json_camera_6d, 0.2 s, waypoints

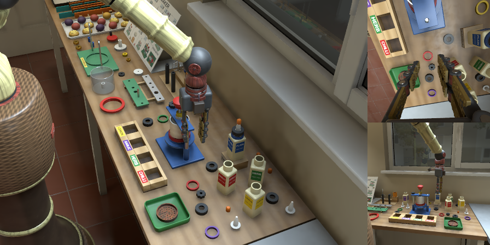R 32 41 1429, -2 76 65, 97 -13 18, 39. Base. Camera 2001, 1 -77 -64
{"arm": {"position": [0.032, 0.041, 1.429], "rotation": [-0.226, -0.634, 0.739, 0.974, -0.131, 0.185], "gripper": 0.039}, "base": [0.000, 0.000, 0.000]}

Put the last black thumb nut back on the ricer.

{"arm": {"position": [0.045, 0.091, 1.424], "rotation": [-0.301, -0.617, 0.727, 0.953, -0.182, 0.240], "gripper": 0.040}, "base": [0.000, 0.000, 0.000]}
